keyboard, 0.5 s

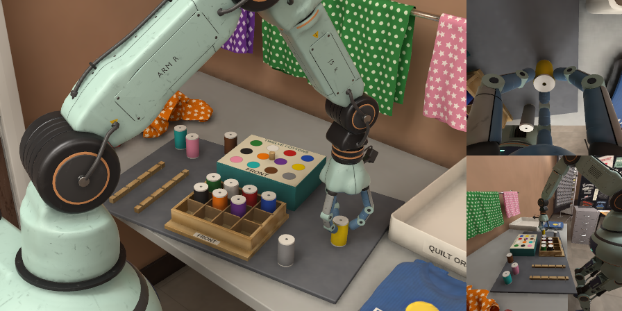R 214 760 1046, 0 100 0, 29 0 -96, 31, tips 0 -24 146, 20 12 146, -20 12 146. Base. Camera 1603, 0 50 86, 100 0 0

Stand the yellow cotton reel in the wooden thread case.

> a3 r22 x19 thumb 0 10 -4 index -13 -8 -7 middle 13 -8 -7
